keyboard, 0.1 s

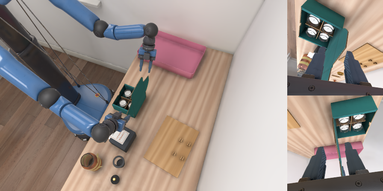R -155 896 345, 28 74 61, -91 0 42, 40. L -44 888 629, -18 86 -48, 98 11 -17, 40. Base. Camera 1123, -5 89 46, 100 6 0

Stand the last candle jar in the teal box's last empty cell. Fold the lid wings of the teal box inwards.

L> d5 s2 e4 l2
